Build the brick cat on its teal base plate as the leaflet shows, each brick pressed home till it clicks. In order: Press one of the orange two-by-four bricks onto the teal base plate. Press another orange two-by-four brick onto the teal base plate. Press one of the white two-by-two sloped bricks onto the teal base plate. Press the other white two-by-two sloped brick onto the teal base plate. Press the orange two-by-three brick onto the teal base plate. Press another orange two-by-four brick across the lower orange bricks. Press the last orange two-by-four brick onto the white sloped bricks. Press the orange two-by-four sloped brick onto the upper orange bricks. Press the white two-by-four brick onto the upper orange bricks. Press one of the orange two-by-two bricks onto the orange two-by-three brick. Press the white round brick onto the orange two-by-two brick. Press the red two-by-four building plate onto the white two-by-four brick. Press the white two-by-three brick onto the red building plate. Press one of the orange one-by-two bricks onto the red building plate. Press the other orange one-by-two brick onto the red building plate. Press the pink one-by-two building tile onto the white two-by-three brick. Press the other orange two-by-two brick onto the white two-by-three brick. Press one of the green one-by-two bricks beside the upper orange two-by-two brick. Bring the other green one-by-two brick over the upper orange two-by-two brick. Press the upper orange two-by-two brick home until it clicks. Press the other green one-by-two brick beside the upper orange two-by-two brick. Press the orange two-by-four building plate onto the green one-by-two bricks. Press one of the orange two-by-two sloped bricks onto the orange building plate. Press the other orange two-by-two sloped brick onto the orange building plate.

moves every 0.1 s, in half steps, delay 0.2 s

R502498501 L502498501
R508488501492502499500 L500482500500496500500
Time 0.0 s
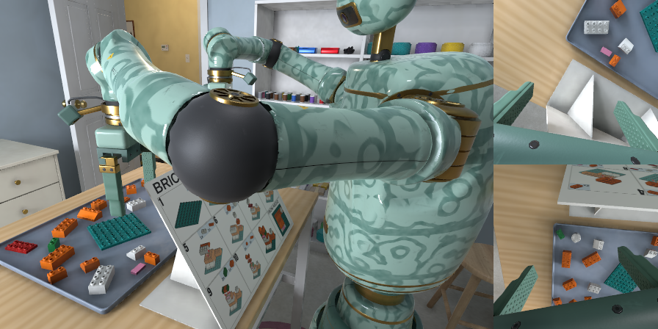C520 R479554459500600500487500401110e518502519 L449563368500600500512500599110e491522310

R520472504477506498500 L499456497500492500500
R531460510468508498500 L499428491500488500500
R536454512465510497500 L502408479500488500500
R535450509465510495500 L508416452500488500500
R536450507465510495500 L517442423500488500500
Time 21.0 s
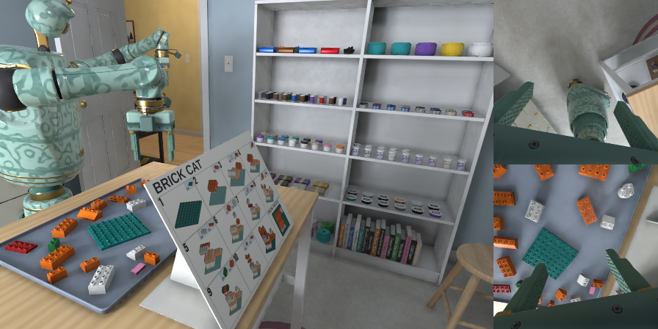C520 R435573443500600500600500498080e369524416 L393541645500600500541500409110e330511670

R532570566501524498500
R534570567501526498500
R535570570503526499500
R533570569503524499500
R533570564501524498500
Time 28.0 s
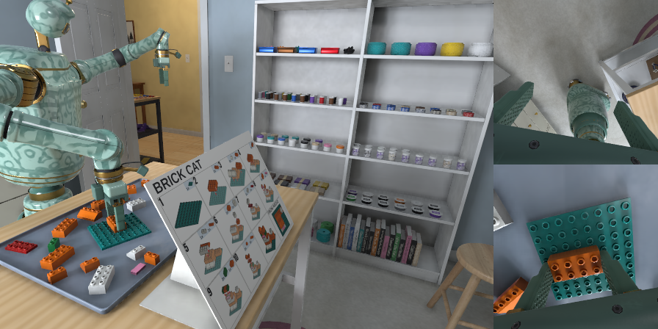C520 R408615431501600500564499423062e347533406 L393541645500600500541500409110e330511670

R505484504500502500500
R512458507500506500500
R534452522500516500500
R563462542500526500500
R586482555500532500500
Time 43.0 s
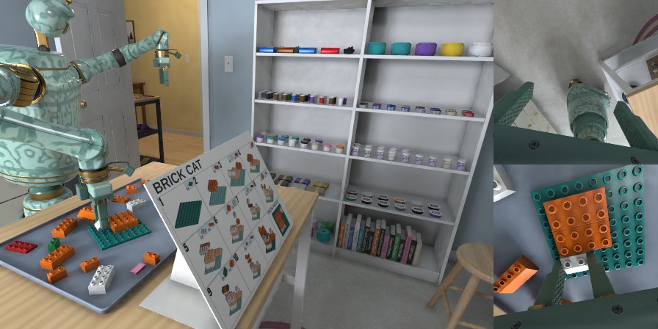C520 R400614429499600500564500423030e340529404 L393541645500600500541500409110e330511670

R500518500500500500500
hold
hold
R498510499
R498502499
hold
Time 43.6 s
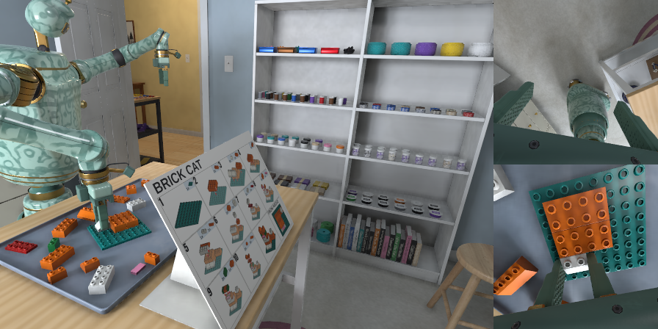C520 R400615429500600500564500423030e340529404 L393542645500600500541500409110e330511670

R500500500
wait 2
R498500499500500500510
R498500499500500500507
hold
R500500500
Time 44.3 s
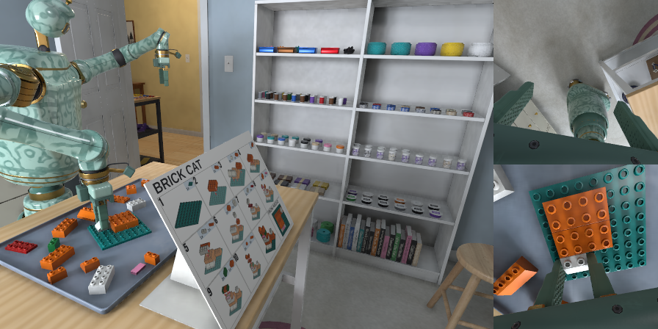C520 R400615429500600500564500424030e340529404 L393541645500600500541500409110e329511670

R500496500
R504476501
R511454504500496500500
R541448512500490500500
R571456521500486500500
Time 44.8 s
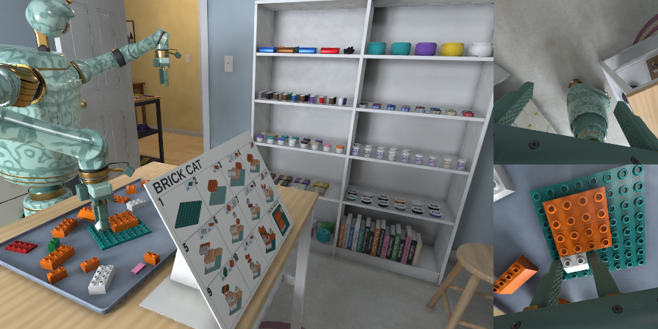C520 R400614428500600500564500423037e340529404 L393541645500600500541500409110e330511670

R592478529500482500500
R600498530500482500510
R600508530500482500500e592530540
R600508530500482500500
R602506529499482497500
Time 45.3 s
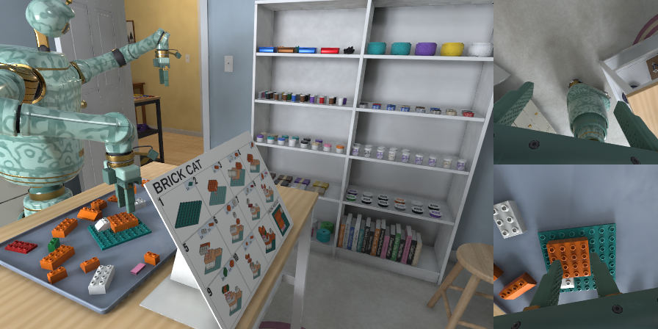C520 R418605434500600500574500433039e353535408 L393542645499600500541500409110e330511670

R600510530499482497500
R598510530499482497500
R594510528501482498500
R577514523501486498500
R556518515499490497500
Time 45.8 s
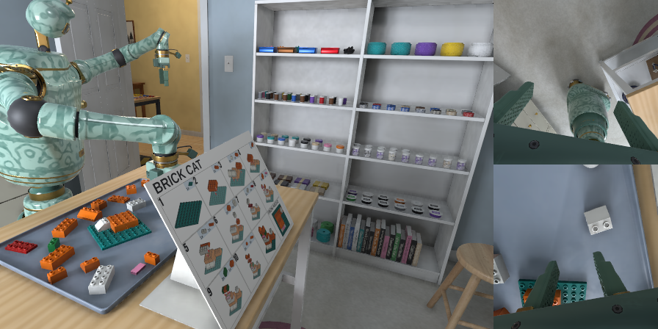C520 R442607441499600500583501444047e377540423 L393541645500600500541500409110e330511670

R531514508499494497500
hold
hold
hold
hold
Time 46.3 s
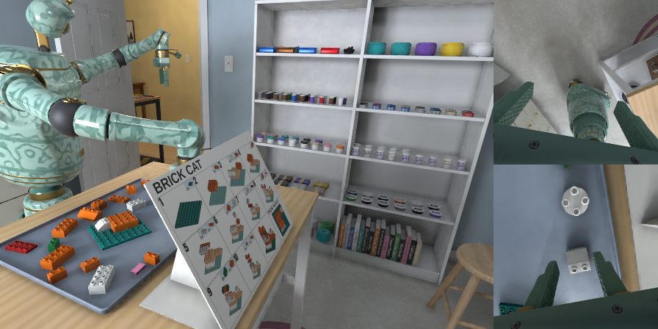C520 R458610445500600501588501453047e388543436 L393542645500600500541500409110e330511670

R501514498
R501528496
R501522498
hold
R500500500
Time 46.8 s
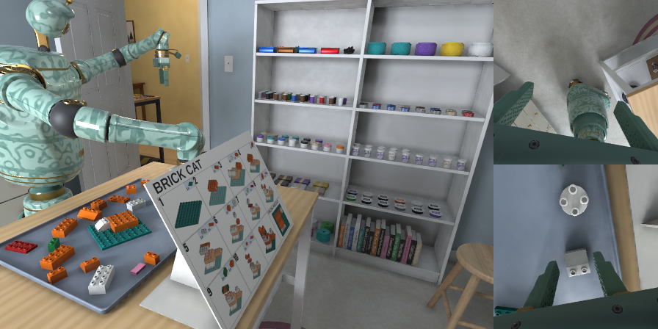C520 R458613445500600500588500453047e388544437 L393542645500600500541500409110e330511670

R500500500500500500460
R500500500500500500460
R498498499500500500460
R498498499500500500490
R498498499500502500490
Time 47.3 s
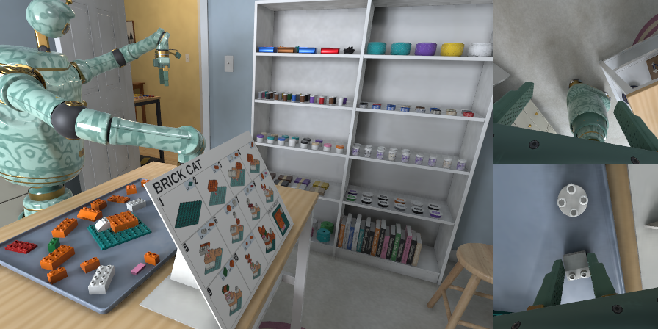C520 R458614445500600500588500453031e388545437 L393542645500600500541500409110e330511670

R500498500500500500490
hold
hold
hold
hold
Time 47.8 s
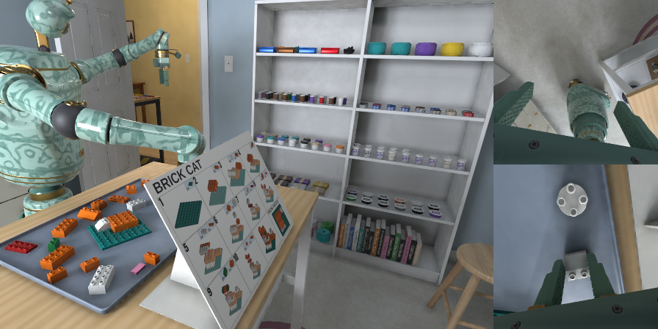C520 R458614445500600500588500453030e388545437 L393542645499600500541500409110e330511670

hold
R491482496498504499500
R482468491498510499500
R478468489500522500500
R480480492502534501500
R481488493502538501500
R480492490500540500500
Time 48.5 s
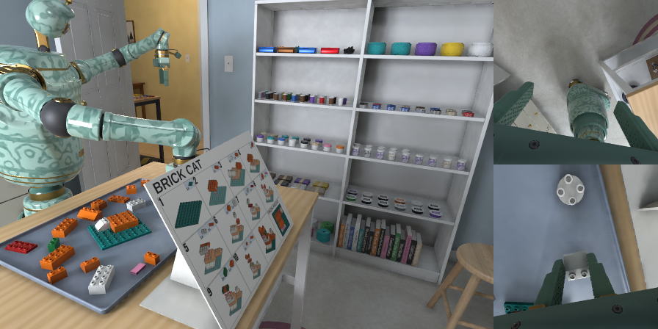C520 R455609443501600500582499443030e385542433 L393541645500600500541500409110e330511670

R478492489500538500500
R477492489500538500500
R478494489500538500500
R478496489499540502500
R478496489499538502500
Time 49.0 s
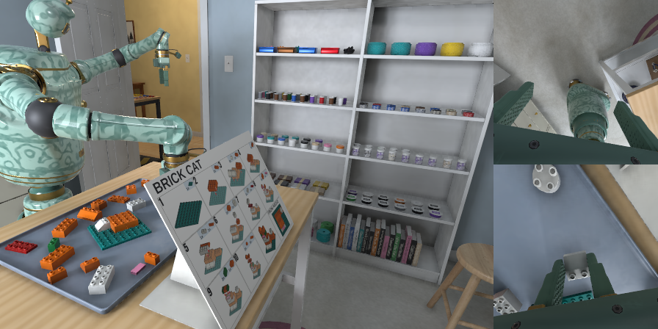C520 R449607441501600500557499418030e380541427 L393542645499600500541500409110e330511670

R478496491500538500500
R478496491500538500500
R478496489502538501500
R477496489502538501500
R477496489500540500500
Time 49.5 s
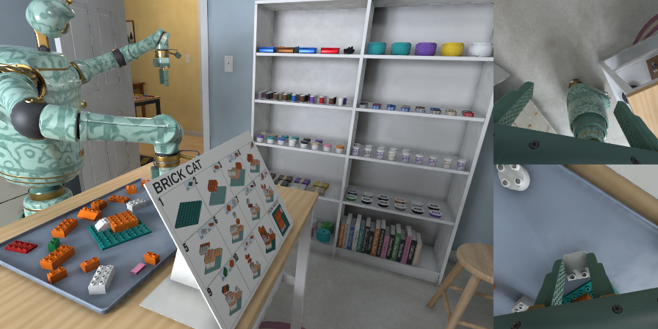C520 R444606438500600499524499403030e375541422 L393541645499600500541500409110e330511670

R478496489500540500500
R478496489500538500500
R478496491500538500500
R478496489499538502500
R478496489499538502500
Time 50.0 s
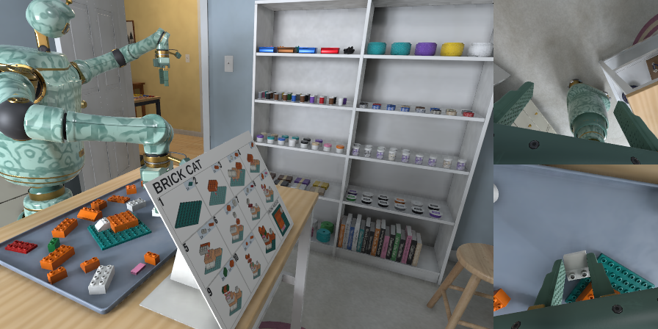C520 R439606436500600500492500400030e370541418 L393542645499600500541500409110e330511670

R478496489500538500500
R478496491500538500500
R477496489500538500500
R478496489500538500500
R478496489500540500500
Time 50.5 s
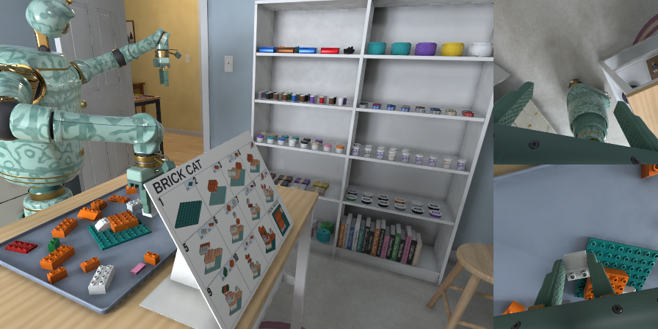C520 R433605433500600499455499411030e365540414 L393541645499600500541500409110e330511670

R478496491502540501500
R478496491502538501500
R478496489500538500500
R478496489499538502500
R478496489500538500500
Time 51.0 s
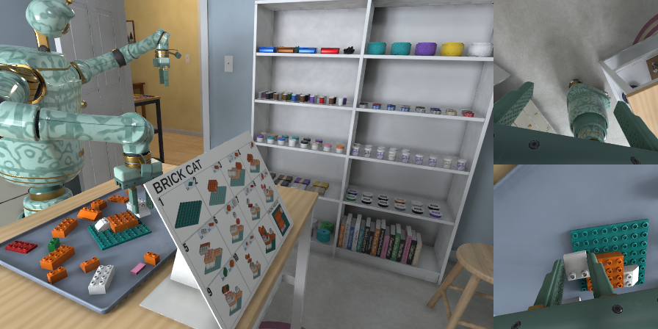C520 R427604431500600500426500432030e359538411 L393542645499600500541500409110e330511670

R478496489500538500500
R478498489500538500500
R478496489500538500500
R478496489500538500500
R476496491500538500500
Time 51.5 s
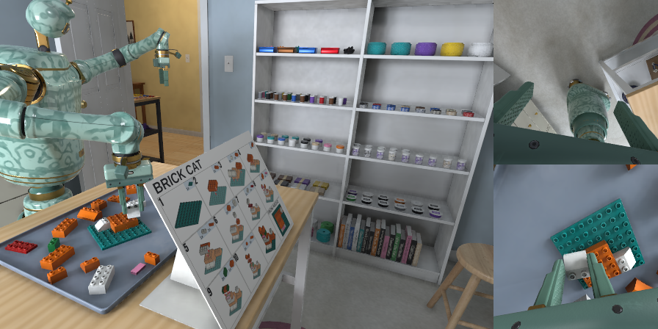C520 R421603428500600500407500462030e354536408 L393541645500600500541500409110e330511670

R478496491499540502500
R478496489499540502500
R478498489500538500500
R477498489500538500500
R476496491500538500500
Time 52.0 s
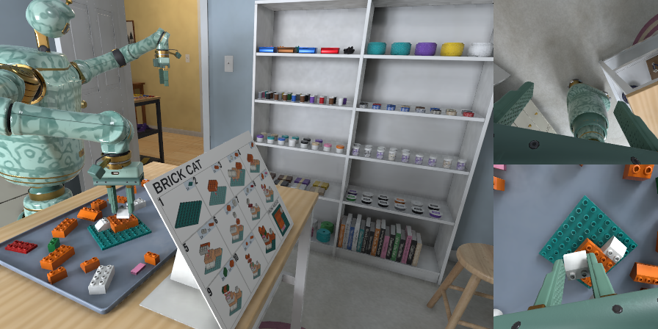C520 R416603426499600499400499494030e349533406 L393542645499600500541500409110e330511670

R478496489500538500500
R478500489500538500500
R478502489502538501500
R478504491502538501500
R480506492500538500500
